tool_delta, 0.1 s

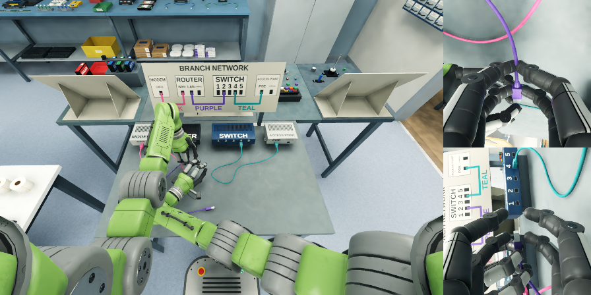R -89 702 404, 53 17 83, -5 98 -17, 20, tips 18 -18 147, 18 18 147, -18 18 147, -18 -18 147. L -141 705 432, 25 94 -25, 29 18 94, 0, tips 18 3 147, 18 -6 147, -18 -11 146, -18 12 146. Base. Head 0 54. Camera 779, 0 81 59, 100 0 0

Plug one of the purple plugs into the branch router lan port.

R503500493500500500502t500499500i500500500m500500500r500500500 L500500500500500500501t500472481i500539470m500539474r500462476 B500500500
